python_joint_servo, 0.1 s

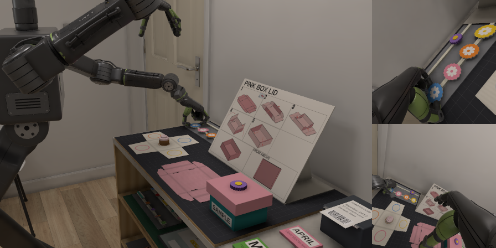R joints 121 7 -77 91 -96 103 -97, 422 63 1245, 0 0 -100, 100 0 0, 96, tips 15 -12 123, 21 106 124, 4 106 125, -13 107 122, -28 104 102. L joints 53 43 -60 72 51 -50 22, 621 299 820, 0 0 -100, -99 11 0, 25, tips 17 -19 107, 17 -74 107, 6 -44 70, -10 -40 62, -21 -40 56. Torso joints 433. Base. Camera 168 -1205 1362, 25 91 -32, 96 -26 0
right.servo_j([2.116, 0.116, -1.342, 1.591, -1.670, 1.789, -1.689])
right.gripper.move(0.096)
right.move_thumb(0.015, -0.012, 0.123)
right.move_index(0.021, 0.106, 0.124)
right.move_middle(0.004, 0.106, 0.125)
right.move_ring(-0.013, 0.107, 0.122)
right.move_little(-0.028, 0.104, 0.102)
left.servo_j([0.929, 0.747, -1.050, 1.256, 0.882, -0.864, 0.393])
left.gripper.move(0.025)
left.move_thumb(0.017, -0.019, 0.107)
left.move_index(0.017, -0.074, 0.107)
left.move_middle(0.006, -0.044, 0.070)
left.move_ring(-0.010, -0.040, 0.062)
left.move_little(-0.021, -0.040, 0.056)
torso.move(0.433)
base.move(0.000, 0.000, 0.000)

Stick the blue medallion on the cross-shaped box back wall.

left.servo_j([0.928, 0.746, -1.050, 1.255, 0.883, -0.864, 0.392])
left.gripper.move(0.010)
left.move_thumb(0.017, -0.024, 0.105)
left.move_index(0.017, -0.071, 0.107)
left.move_middle(0.006, -0.044, 0.067)
left.move_ring(-0.010, -0.040, 0.059)
left.move_little(-0.021, -0.040, 0.054)
